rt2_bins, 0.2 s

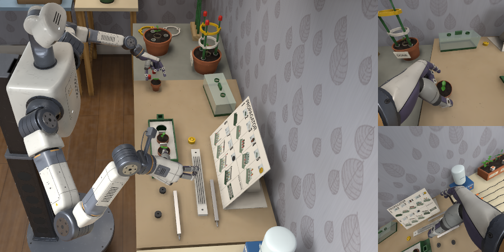R 543 -328 1243, 29 77 -57, 86 -47 -19, 96, tips 15 -12 123, 24 105 124, 6 106 125, -10 40 66, -21 39 60. L 403 565 868, 23 -49 -84, -91 -42 0, 58, tips 15 3 125, 15 -96 126, 6 -43 74, -10 -40 66, -21 -39 59. Camera 522 -1214 2295, 3 71 -71, 100 2 7

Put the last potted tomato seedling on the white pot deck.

0 128 128 128 128 128 128 0 128 128 128 128 128 128 128 128 128 128 128 128 128 128 128 128 127 115 128 128 128 148 128 123 128 128 133 128 128 128 128 128 128 128 128 128 128
